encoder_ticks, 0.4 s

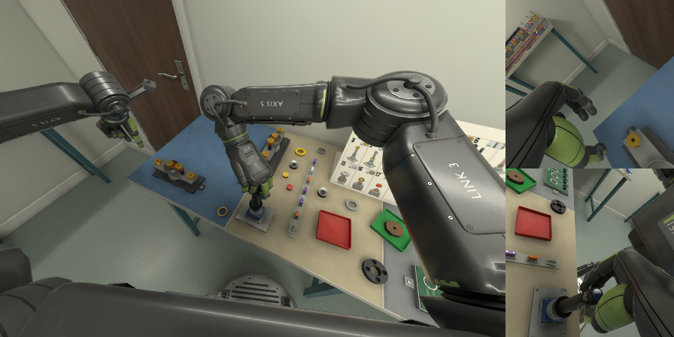R joints 102 -3 -99 81 -52 111 42, 343 24 171, -1 0 -100, -73 -68 1, 16, tips 15 31 123, 24 60 125, 6 64 125, -10 43 56, -22 42 51. L joints 118 68 -119 106 -118 89 -83, 483 439 174, 0 0 -100, -51 -86 0, 41, tips 15 -19 124, 24 -74 125, 6 -75 125, -10 -40 66, -22 -39 60. Torso joints 431. Base. Head 6 50. Camera 100 11 545, 63 6 -77, 10 -99 0
3209,2012,918,2970,1455,3307,2527,16,15,31,123,24,60,125,6,64,125,-10,43,56,-22,42,51,3392,2818,695,3256,707,3060,1103,41,15,-19,124,24,-74,125,6,-75,125,-10,-40,66,-22,-39,60,431,0,0,2048,2114,2622

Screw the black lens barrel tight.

3213,2103,898,2988,1569,3144,2820,0,18,46,119,23,53,123,6,55,122,-10,43,56,-22,42,51,3392,2820,695,3256,706,3059,1103,41,15,-19,124,24,-75,125,6,-76,126,-10,-40,66,-21,-40,59,432,0,0,2048,2113,2622
